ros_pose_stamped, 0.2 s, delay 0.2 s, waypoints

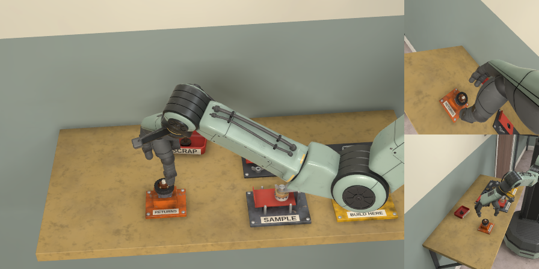R 638 -347 130, 1 0 -100, 24 -97 0, 75, tips 19 9 148, 31 104 150, 8 103 150, -13 49 78. Camera 703 738 1094, -11 -77 -63, -98 18 -4
pose: {position: {x: 0.6380, y: -0.3471, z: 0.1304}, orientation: {x: -0.993, y: -0.118, z: -0.004, w: 0.000}}
gripper: {position: 0.0753}
thumb: {thumb_x: 0.0191, thumb_y: 0.0094, thumb_z: 0.1481}
index: {index_x: 0.0307, index_y: 0.1043, index_z: 0.1499}
middle: {middle_x: 0.0079, middle_y: 0.1032, middle_z: 0.1495}
ring: {ring_x: -0.0134, ring_y: 0.0488, ring_z: 0.0783}

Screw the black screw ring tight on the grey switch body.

pose: {position: {x: 0.6391, y: -0.3368, z: 0.1455}, orientation: {x: -0.993, y: -0.115, z: -0.003, w: -0.001}}
gripper: {position: 0.0843}
thumb: {thumb_x: 0.0194, thumb_y: 0.0052, thumb_z: 0.1481}
index: {index_x: 0.0311, index_y: 0.1081, index_z: 0.1498}
middle: {middle_x: 0.0078, middle_y: 0.1079, middle_z: 0.1496}
ring: {ring_x: -0.0134, ring_y: 0.0486, ring_z: 0.0798}
